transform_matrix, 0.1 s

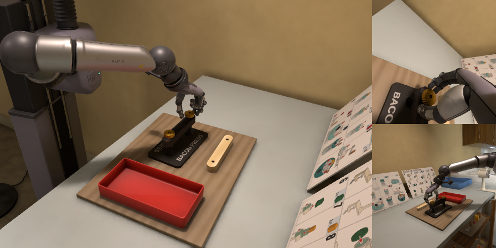R 499 -150 93, -1 -3 -100, 67 74 -2, 33, tips 13 17 104, 20 62 105, 5 63 105, -8 35 50. Base. Camera 682 -907 559, -20 81 -54, 97 26 3
matrix: -0.739 0.674 -0.008 0.499 0.674 0.738 -0.026 -0.150 -0.012 -0.025 -1.000 0.093; gripper: 0.033; thumb: 0.013 0.017 0.104; index: 0.020 0.062 0.105; middle: 0.005 0.063 0.105; ring: -0.008 0.035 0.050
base: 0.000 0.000 0.000

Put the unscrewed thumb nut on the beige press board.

matrix: -0.244 0.970 -0.002 0.498 0.970 0.244 0.000 -0.148 0.000 -0.002 -1.000 0.094; gripper: 0.034; thumb: 0.013 0.016 0.104; middle: 0.005 0.062 0.105; ring: -0.008 0.034 0.054
